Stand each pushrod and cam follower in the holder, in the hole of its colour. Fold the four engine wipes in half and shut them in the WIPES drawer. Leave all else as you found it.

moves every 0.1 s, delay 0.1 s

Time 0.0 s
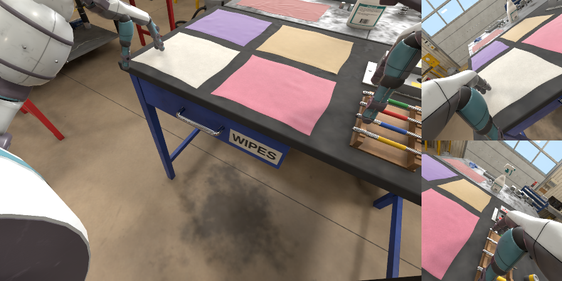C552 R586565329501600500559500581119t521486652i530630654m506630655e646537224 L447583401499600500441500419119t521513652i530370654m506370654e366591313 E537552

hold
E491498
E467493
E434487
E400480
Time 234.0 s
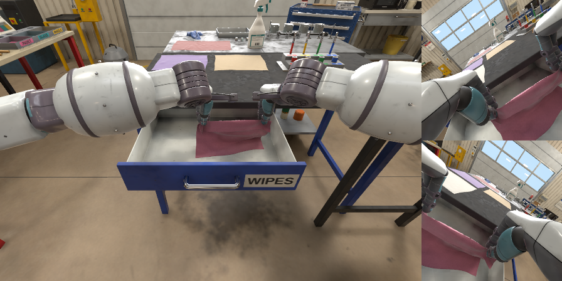C540 R547596394500598521500479598000t520548654i530565656m506565655e644546290 L495596394500598521501521402000t521455653i531438655m505443652e389553311 E500540

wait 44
R500497501 L500497501
R500494502 L500494502
R500488503501500500500e498493502 L500488503501500500500
R500483505e497490503 L500483504
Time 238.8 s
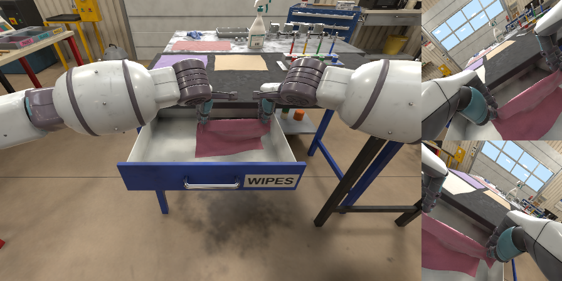C540 R547595394500598521500479598000t520548654i530565656m506565655e644546290 L495595395500598521501521402000t521455653i531438655m505443652e389553311 E500540

R499478507502500500500e499490502 L500478506502501500500
R499476507502500500500 L500477507e501487502
R500476509502500499500 L499477508501500500500e501487502
R500477511 L500476511502500500500e502488502
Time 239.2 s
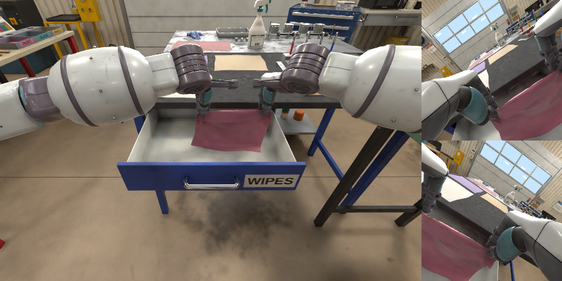C540 R547587397500597523500477597000t520548654i530565656m506565655e643542291 L495587397500597523500523403000t521455653i531438655m505443652e389548312 E500540

R500482515502500500500 L500481515e504491503
R500483519 L500483519502500500500e506492504
R500487521502500500500 L499487521e507494504
R499487522 L499487521502500499500e507495504
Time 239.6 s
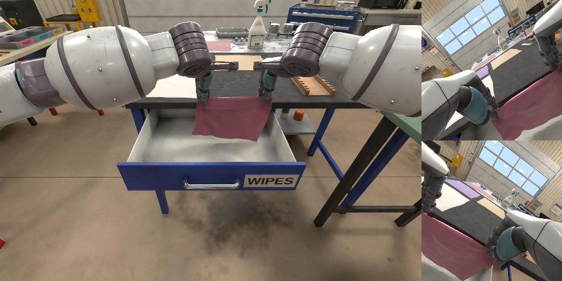C540 R547577405500597526500474597000t520548654i530565656m506565655e639538295 L495577405500597526500526403000t521455653i531438655m505443652e392543314 E500540

R500489519502500500500 L500488519
R500491514 L500492515502500500500
R501493509 L500494510
R500496505 L500497505
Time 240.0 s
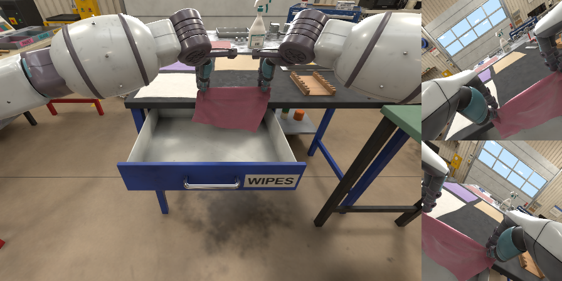C540 R547573412500596527499473596000t520548654i530565656m506565655e637537297 L495573412500596527500527404000t520455653i531438655m505442652e394542315 E500540

L499498502
R500500501501500500500
R500500501
hold
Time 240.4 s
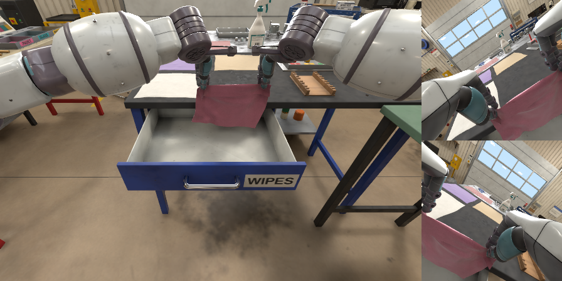C540 R547572413500596528499472596000t520548654i530565656m506565655e636537298 L494572413500596528500528404000t520455653i531438655m505442652e395542315 E500540

hold
hold
hold
hold
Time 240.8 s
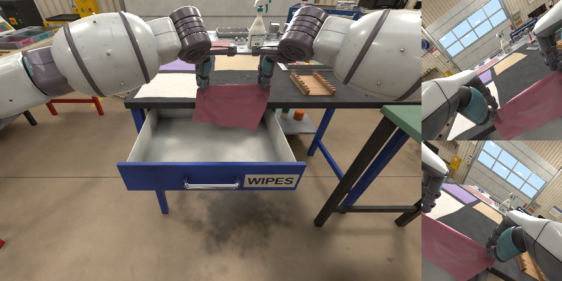C540 R547572413500596528499472596000t520548654i530565656m506565655e636537298 L494572413500596528500528404000t520455653i531438655m505442652e395542315 E500540

hold
hold
hold
hold
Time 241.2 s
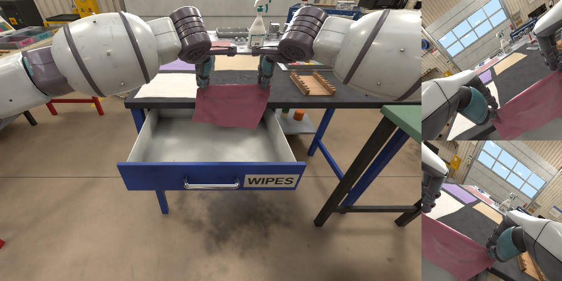C540 R547572413500596528499472596000t520548654i530565656m506565655e636537298 L494572413500596528500528404000t520455653i531438655m505442652e395542315 E500540

hold
hold
hold
hold
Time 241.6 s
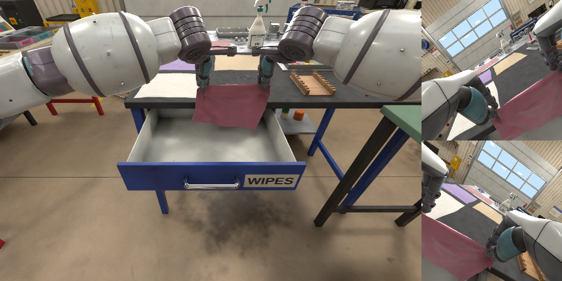C540 R547572413500596528499472596000t520548654i530565656m506565655e636537298 L494572413500596528500528404000t520455653i531438655m505442652e395542315 E500540

hold
hold
hold
hold
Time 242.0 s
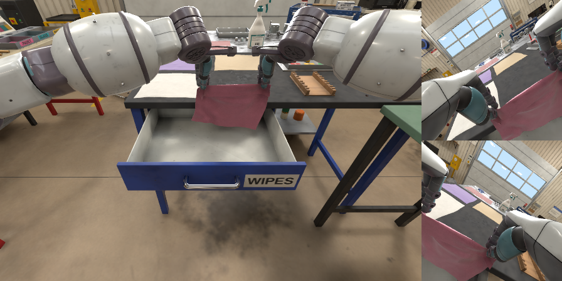C540 R547572413500596528499472596000t520548654i530565656m506565655e636537298 L494572413500596528500528404000t520455653i531438655m505442652e395542315 E500540

hold
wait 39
L500501500
L500503500
R499501500 L500506500501500500500
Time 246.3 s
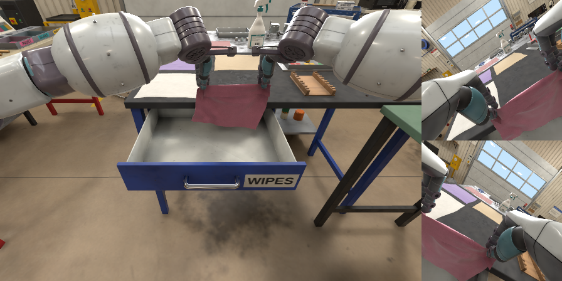C540 R547572413500596528499472596000t520548654i530565656m506565655e636537298 L494572413500596528500528404000t520455653i531438655m505442652e395542315 E500540

L500512500503500500500
R498502501 L500518500504500500500e497509498
R497503502499501500500 L500523500505500500500e496512497
R497504501 L500525500505500500500e497515497
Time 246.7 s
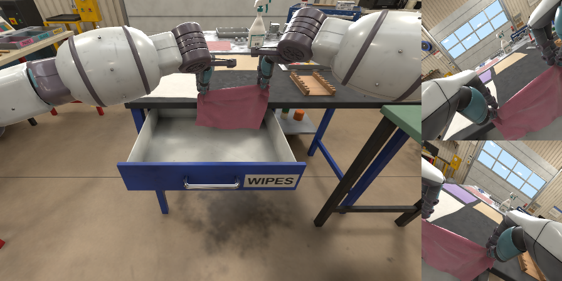C540 R546573414500596528500472596000t520548654i530565656m506565655e636537298 L494578413500595532500532405000t520455653i531438655m505442652e394545314 E500540

R498507498499500501500 L500525498503500500500e497515497
R499510494498500501500 L501523494e497513497
R500514490497500500500 L501520490499500500500e496509497
R500516487496500500500 L500518487496500500500
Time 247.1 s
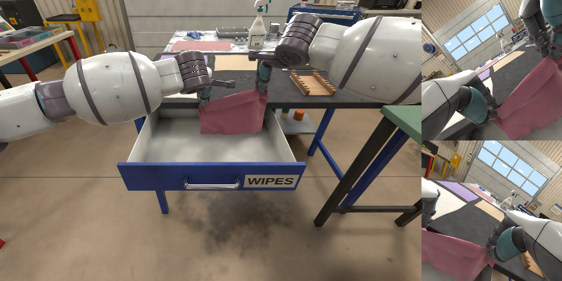C540 R545576412500597526500474597000t520548654i530565656m506565655e635538298 L495589412500594535500535406000t520455653i531438655m505442652e392551313 E500540

R500518484495500500500 L499516486494500500500
R500518483494500500500 L500514485492500500500
R500517483493500500500 L500513485491500500500
R500516482492500500500e502499498 L500513485491500500500
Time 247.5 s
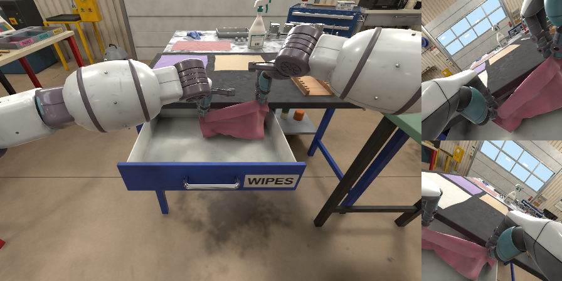C540 R545584405500598518501482598000t520548654i530565656m506565655e637541297 L495596405500596526500526404000t520455653i531438655m505442652e391554312 E500540

R500517482492500500500e503499497 L500513485491500500500
R500517482493500500500e503502497 L499513485490500501500
R500518482493500500500e503503497 L500513485490500501500
R500518482492500500500 L500513485491500500500
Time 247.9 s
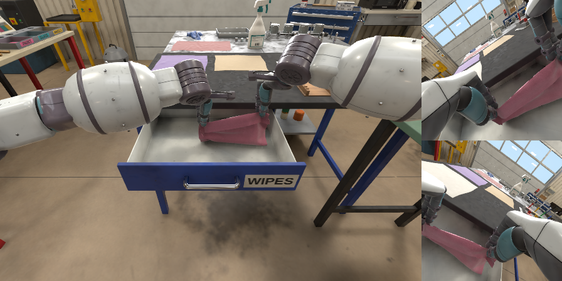C540 R545592396500600508501492600000t520548654i530565656m506565655e639541296 L495602398500599513500513401000t520455653i531438655m505442652e391554312 E500540

R500517483491499500500 L500512485491500500500
R500517483491499500500 L500511485490500500500
R500516483490500500500 L500510486490500500500e501499501
R500516482490500500500 L500511486490500500500e501499501
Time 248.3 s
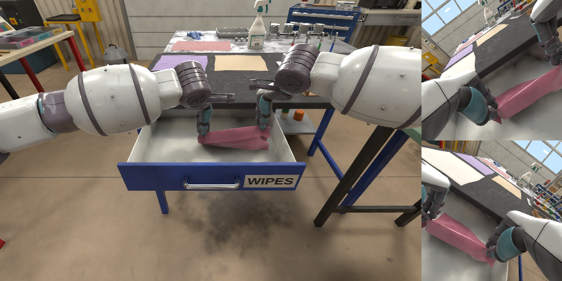C540 R546600388500600495500505600000t520549654i530565656m506565655e640543295 L495607391500600499500499400000t520455653i531438655m505442652e391556312 E500540

R500517482489500500500 L500510485490500500500e502501501
R500517483489500500500 L500510485490500500500e501502500
R500517483489500500500 L500510485491500500500
R500518483489500500500 L500511485491500500500
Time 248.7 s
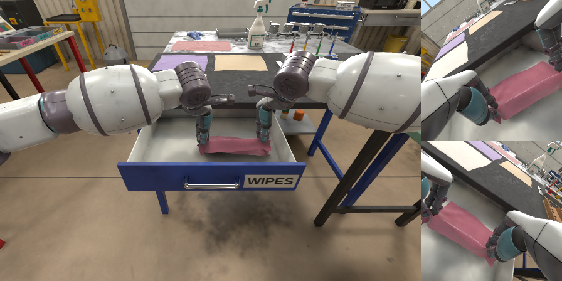C540 R546607380500598479500521598000t520549654i530565656m506565655e639545295 L495612384500599485500485401000t520455653i531438655m505442652e392556312 E500540

R500518483490500500500 L500511486491500501500
R500516484490500500500 L500510487491500501500
R500516486490500500500e497502503 L500509487492500500500
R500516489491500500500 L500508489494500500500
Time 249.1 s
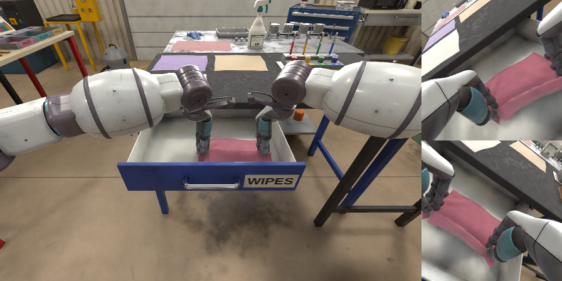C540 R546615372500594465500535594000t520549654i530565656m506565655e638547295 L495616377500596472501472404000t520455653i531438655m505442652e392558312 E500540

R500513492494500500500 L499508494495500500500
R501512495496500500500 L500509498
R501510498497500500500 L500510502498500500500
R500508499 L500510505
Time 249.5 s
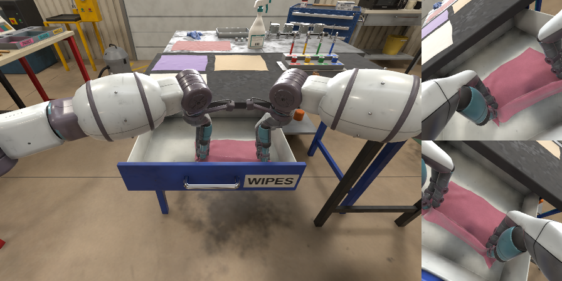C540 R546620368500590457500543590000t520549654i530565656m506565655e638549296 L495620374500594466501466406000t520455653i531438655m505442652e393560312 E500540

R500507500 L500509506
R500506500 L500507504e502500501
L500504503
R500501500 L500502502
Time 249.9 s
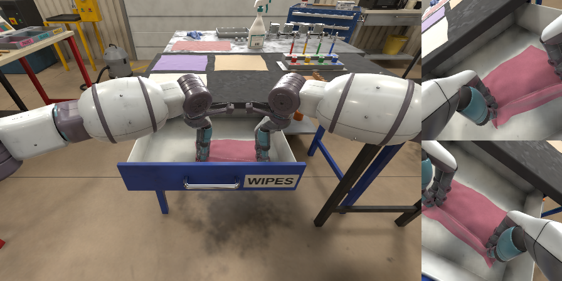C540 R546623368500590456500544590000t520549654i530565656m506565655e637550296 L495623376500594465501465406000t520455653i531438655m505442652e394561312 E500540

hold
hold
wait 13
Rt505533486i498476490
Rt504525490i499483493m501494496 Lt504476491i498514494m501501499
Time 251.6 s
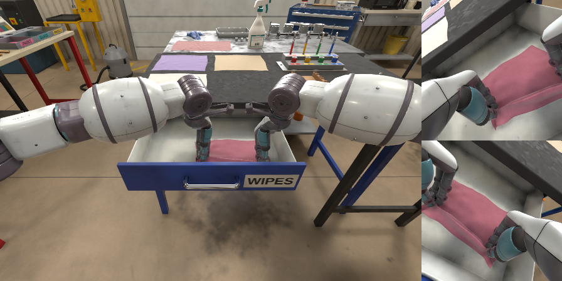C540 R546623368500590456500544590000t520549654i530565656m506565655e637551296 L495624377500594466501466406000t520455653i531438655m505442652e394562312 E500540

Rt503506496i499500498m500506498 Lt502493496i499497499m500488501
Rt502488499i499509498m500516500 Lt501508499i499489499m500484501
Rt501484500i499518500m500516500 Lt501513500i499482500m500479502
Rt502481501i499520500m500513501 Lt501516502i499480500m501483502
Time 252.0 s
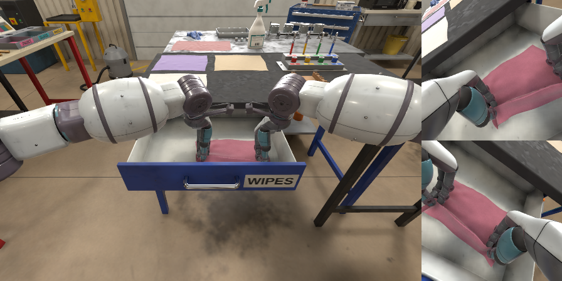C540 R546623368500590456500544590005t521546652i530568654m506574654e637551296 L495624377500594466501466406004t521456652i530432654m505430653e394562312 E500540

Rt500491500i500512500m500505500 Lt500508501i500488500m501490501
Rt500498500i500503500 Lt500502500i500496500m500497500
Lt500499500i500501500
hold
Ri500499500 Li500501500
hold
